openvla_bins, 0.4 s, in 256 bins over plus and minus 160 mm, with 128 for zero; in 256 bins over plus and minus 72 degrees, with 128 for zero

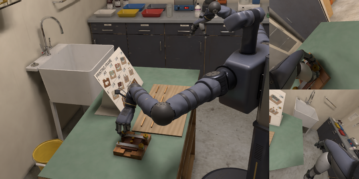R 419 -354 1907, 8 86 50, -65 -33 68, 96, tips 15 -12 123, 21 106 124, 4 106 125, -13 107 122, -28 104 102. L -55 216 1471, 8 87 50, 57 -45 69, 20, tips 15 -27 124, 24 -62 126, 6 -62 126, -10 -41 66, -21 -39 59. Base. Camera 966, -8 -86 -50

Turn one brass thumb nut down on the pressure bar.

128 128 128 128 128 128 255 128 128 128 128 128 128 128 128 128 128 128 128 128 128 128 128 128 128 132 172 153 7 129 124 126 128 131 127 128 130 126 128 128 124 128 127 125 128 128 128
